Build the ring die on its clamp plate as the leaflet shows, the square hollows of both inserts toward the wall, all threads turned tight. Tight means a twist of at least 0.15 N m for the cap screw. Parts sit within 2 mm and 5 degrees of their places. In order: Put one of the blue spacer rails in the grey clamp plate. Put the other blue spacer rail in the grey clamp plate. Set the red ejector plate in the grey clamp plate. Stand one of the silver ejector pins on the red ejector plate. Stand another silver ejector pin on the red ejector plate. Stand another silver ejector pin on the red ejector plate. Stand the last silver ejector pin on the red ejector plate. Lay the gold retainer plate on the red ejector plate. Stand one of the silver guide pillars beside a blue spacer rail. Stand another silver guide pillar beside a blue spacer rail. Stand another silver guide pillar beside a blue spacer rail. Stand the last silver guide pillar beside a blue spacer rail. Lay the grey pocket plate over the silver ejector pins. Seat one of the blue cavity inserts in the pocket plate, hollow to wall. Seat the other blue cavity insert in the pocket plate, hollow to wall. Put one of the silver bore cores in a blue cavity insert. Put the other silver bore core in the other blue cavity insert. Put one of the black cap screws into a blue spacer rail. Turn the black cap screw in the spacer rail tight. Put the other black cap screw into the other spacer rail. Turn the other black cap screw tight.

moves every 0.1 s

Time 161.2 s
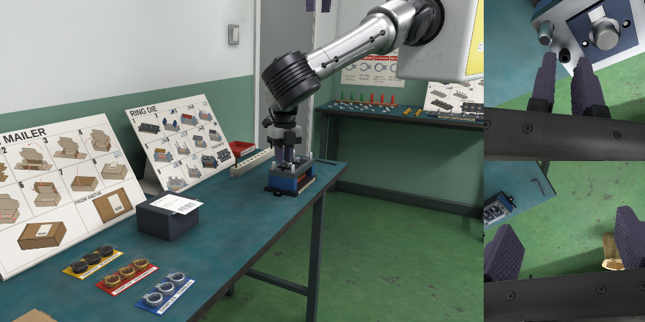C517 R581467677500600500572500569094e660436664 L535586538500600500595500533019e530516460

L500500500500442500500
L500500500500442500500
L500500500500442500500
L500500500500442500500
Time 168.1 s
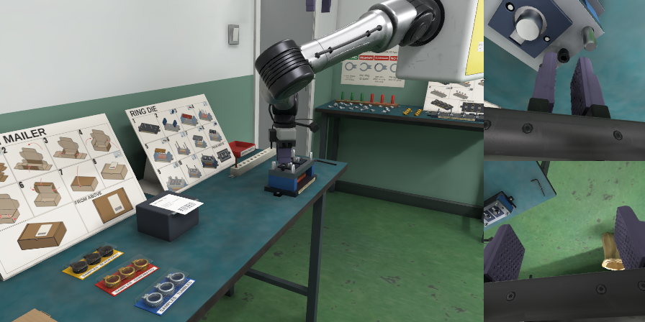C517 R581467677500600500572500569094e660436664 L535586538500600500521500402019e526510462

L500500500500439500500
L501500500500439500500
L500500500500439500500
L500500500500439500500e501502500
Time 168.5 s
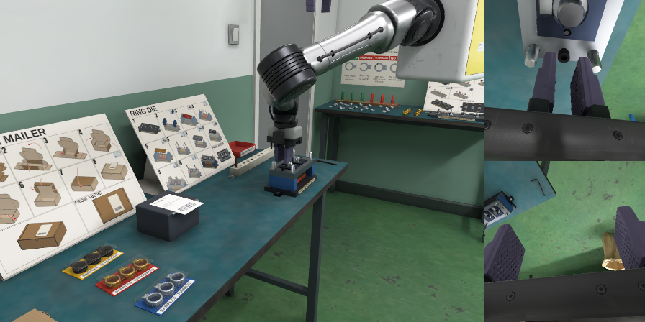C517 R581467677500600500572500569094e660436664 L535586538500600500588500453019e527512461

L500500500500439500500
L500500500500439500500
L500500500500439500500
L500500500500439500500
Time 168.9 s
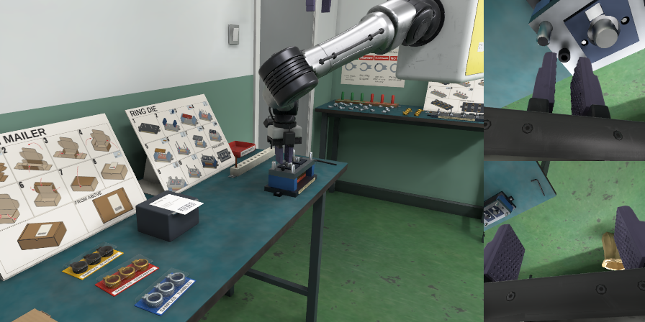C517 R581467677500600500572500569094e660436664 L535586538500600500593500538019e528514461

L500500500500439500500
L500500500500439500500
L500500500500439500500
L500500500500439500500
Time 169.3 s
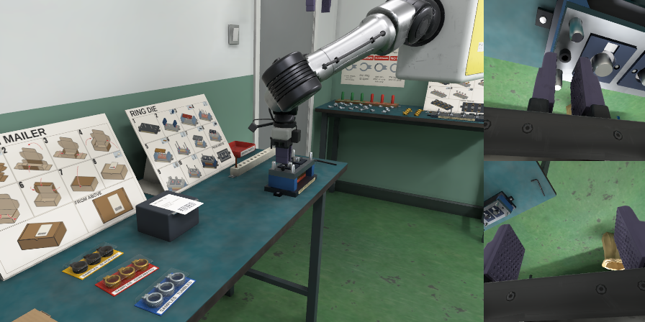C517 R581467677500600500572500569094e660436664 L535586538500600500530500595019e530516460

L500500500500439500500
L500500500500439500500e503505499
L500500500500439500500
L500500500500439500500
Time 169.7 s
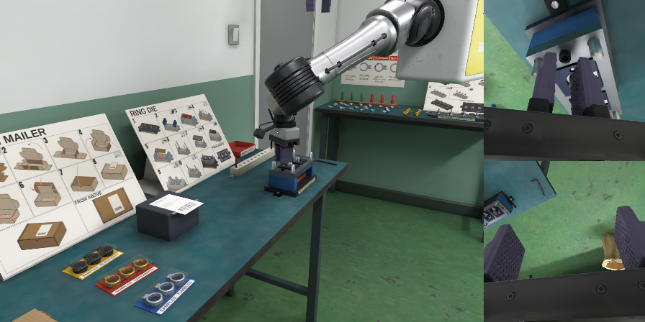C517 R581467677500600500572500569094e660436664 L535586538500600500446500584019e531519459

L500501500500440500500
L500502500500446500500
L500504500500455500500
L500509500500469501500
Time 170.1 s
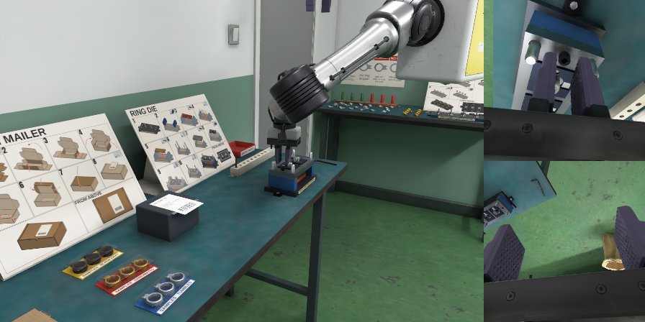C517 R581467677500600500572500569094e660436664 L535587538500600500406500534019e534522458

L500513501500482501500e515522499
L501512500500492500500e515521499
L501509500500497500481e509513499
hold
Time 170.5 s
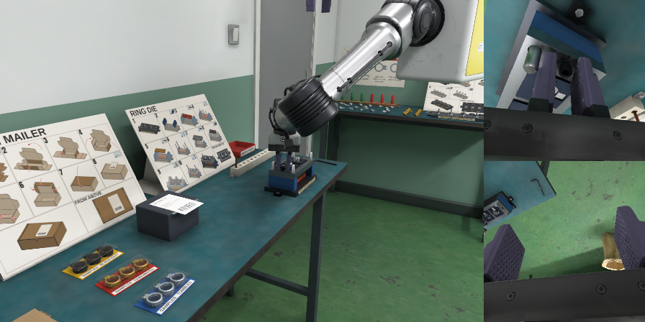C517 R581467677500600500572500569094e660436664 L536591538500600500401500517019e539529458

hold
hold
hold
hold
L500500500500502500500
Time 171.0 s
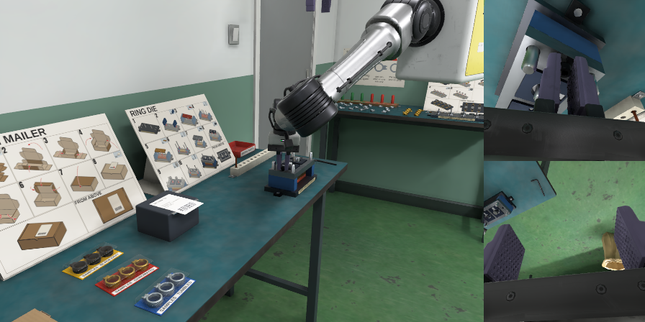C517 R581467677500600500572500569094e660436664 L535592538500600500401500517012e539529458

L500500500500512500500
L500500500500525500500
L500500500500541500500
L500500500500553500500
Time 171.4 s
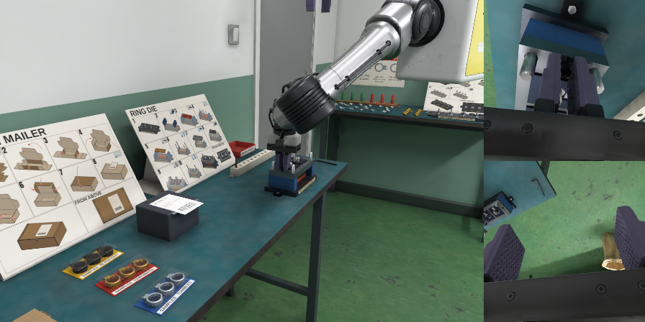C517 R581467677500600500572500569094e660436664 L535592538500600500408500540012e537527458

L500500500500559500500
L500500500500560500500
L500500500499560500500
L500500499499560500500
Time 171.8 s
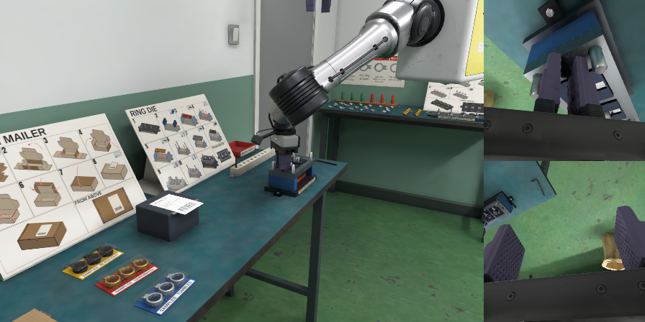C517 R581467677500600500572500569094e660436664 L535592538499600500479500598011e534523459

L500500499500560499500
L500500499500560499500
L500500500500560500500
L500500500500560500500
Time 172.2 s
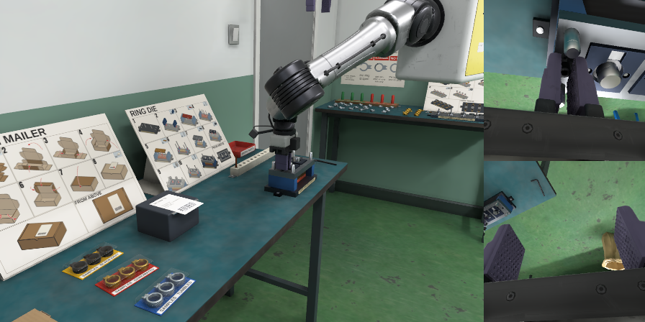C517 R581467677500600500572500569094e660436664 L535592538500600500561500580011e531520460

L500500500500560500500
L500500500500560500500e494491504
L500500500500560500500
L500500500500560500500
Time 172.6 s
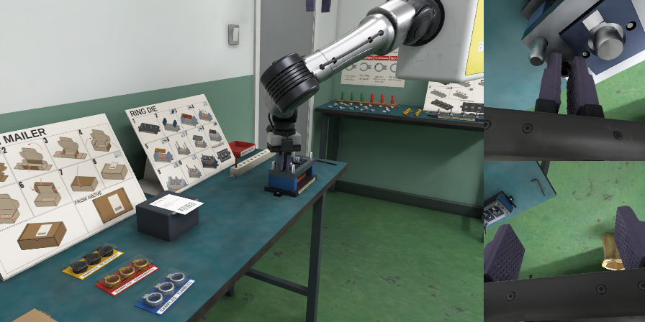C517 R580467677500600500572500569094e660436664 L535592538500600500600500506011e529517462

L500500500500560500500
L500500500500560500500
L500500500500560500500
L500500500500560500500
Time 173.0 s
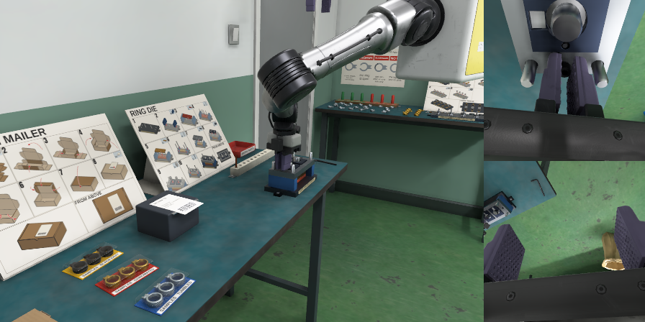C517 R581467677500600500572500569094e660436664 L535592538500600500570500428011e528515463

L500500500500561500500
L500500499500560500500
L500500499500560500500
L500500499500560500500
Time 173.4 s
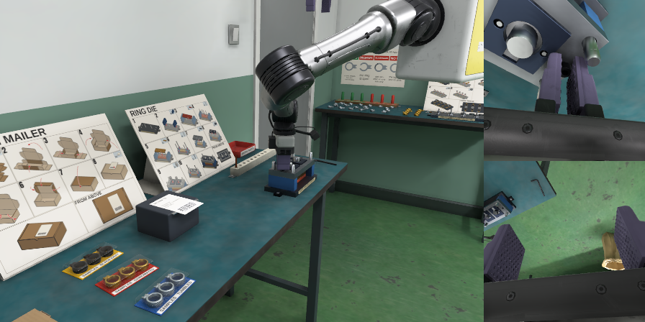C517 R581467677500600500572500569094e660436664 L535592538500600500501500400011e526513464

L500500499500560500500
L500500499500560500500
L500500499500561500500
L500500499500559500500
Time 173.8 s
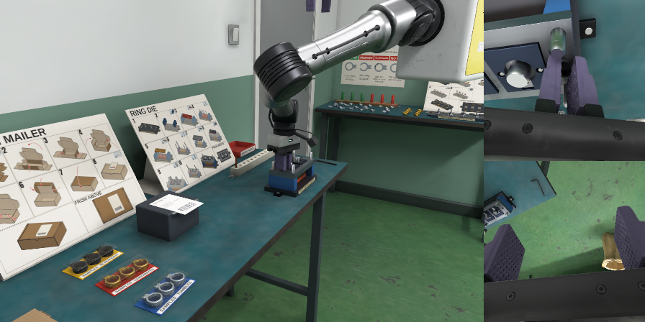C517 R581467677500600500572500569094e660436664 L535592538500600500418500443011e525511464

L500500499500548500500
L500500499499535500500
L500500499499519500500
L500500499500507500500
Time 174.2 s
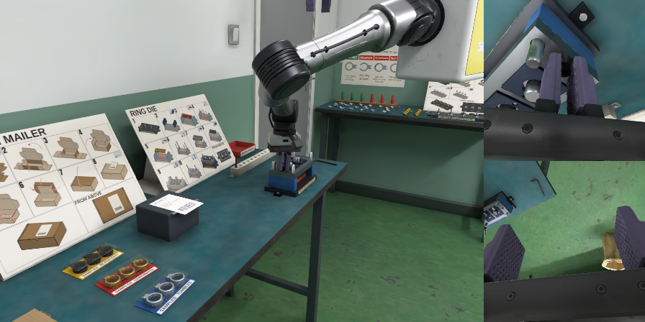C517 R581467677500600500572500569094e660436664 L535592538500600500400500491011e525510465

hold
hold
L500500499500500500510
L500500499500500500508
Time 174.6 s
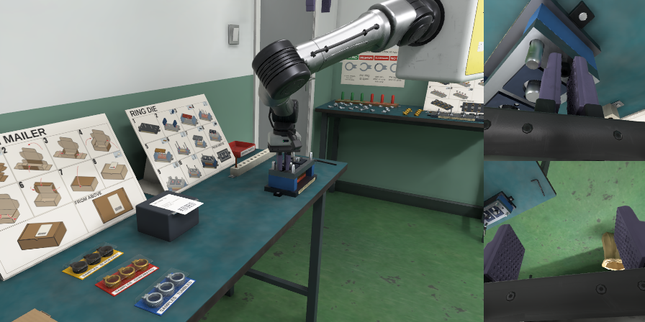C517 R581467677500600500572500569094e660436664 L535592538500600500400500493011e525510465

hold
hold
L500499501500499500500
L500493501500495500500
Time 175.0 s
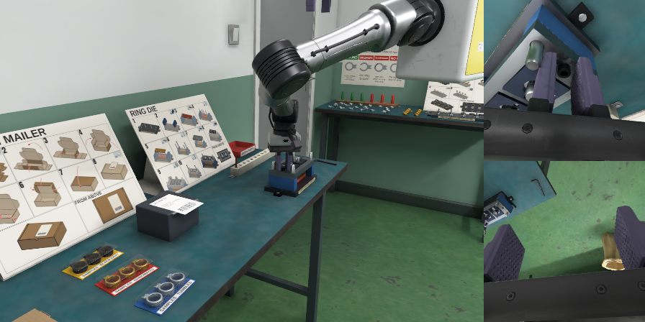C517 R581467677500600500572500569094e660436664 L535592538500600500400500493019e525510465

L500486500500488500500
L500485500500476500500
L500489500500463500500
L500494500500451500500e500498499
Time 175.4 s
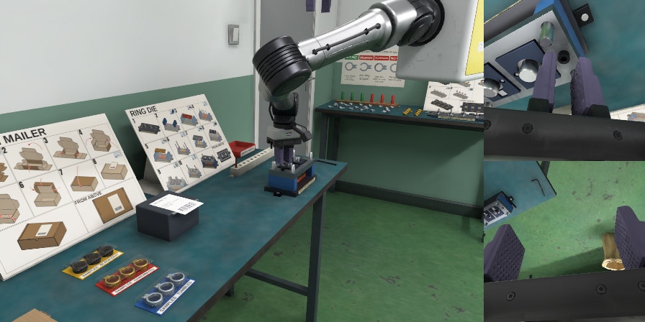C517 R581467677500600500572500569094e660436664 L535586538500600500412500453019e525508463

L500498500500444500500e500500499
L500500500500440500500
L501500500500439500500
L501500500500439500500
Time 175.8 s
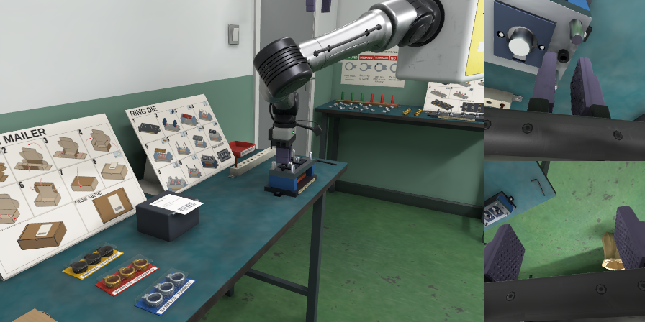C517 R581467677500600500572500569094e660436664 L535586538500600500477500403019e525509463

L500500500500439500500
L499500500500439500500
L500500500500439500500
L500500500500439500500
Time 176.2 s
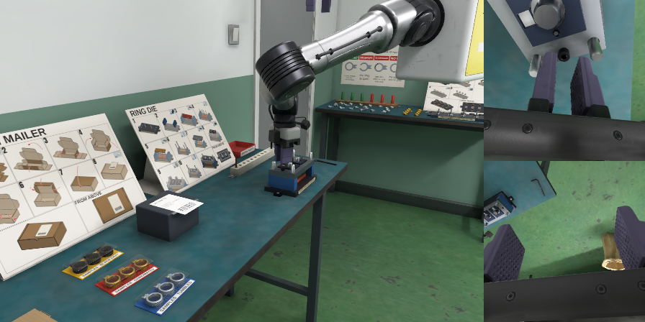C517 R581467677500600500572500569094e660436664 L535586538500600500560500420019e526511462

L500501500500439500500
L500501500500439500500
L500500500500439500500
L500500500500439500500e501501499
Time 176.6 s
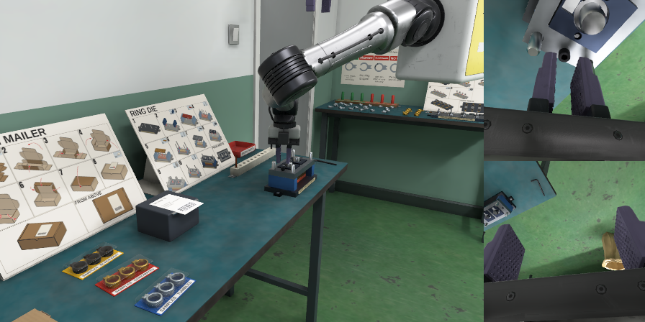C517 R581467677500600500572500569094e660436664 L535586538500600500600500495019e528513461

L500500500500439500500
L499499501500439500500
L500500500500439500500
L501500500500439500500
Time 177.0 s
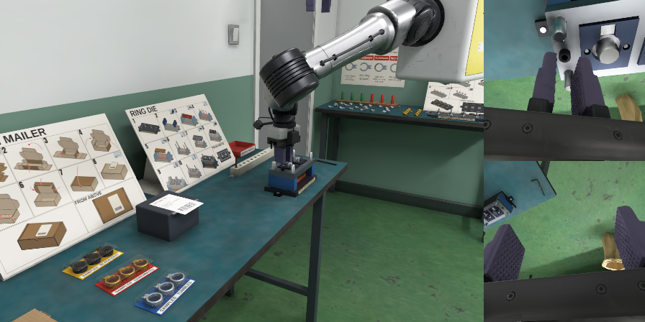C517 R581467677500600500572500569094e660436664 L535586538500600500575500566019e529514460

L500500500500439500500
L500500500500439500500
L500501500500439500500
L500500500500439500500
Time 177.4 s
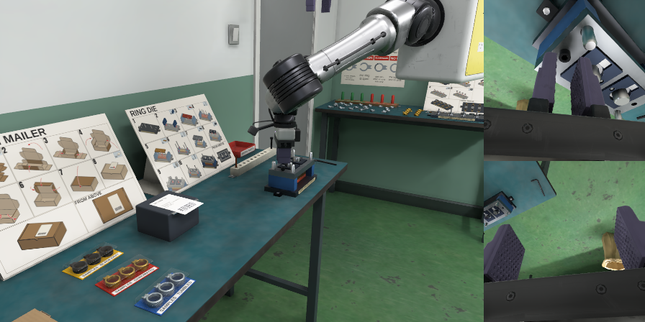C517 R581467677500600500572500569094e660436664 L535586538500600500498500600019e531517459

L500500500500439500500
L500500500500439500500
L500501500500440500500e504506499
L500502500500446500500
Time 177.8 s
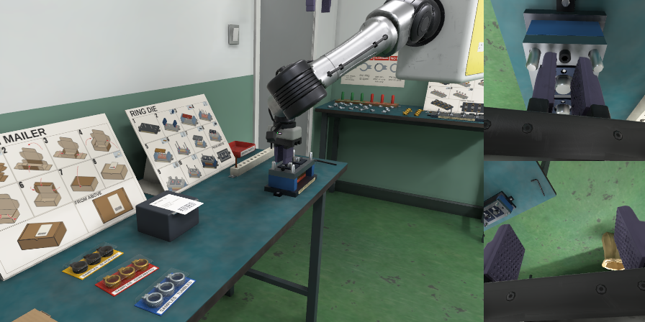C517 R581467677500600500572500569094e660436664 L535586538500600500416500555019e533520459

L500503500500455500500
L501509500500469500500e509514499
L500513500500481500500e517525498
L501512500e516523498
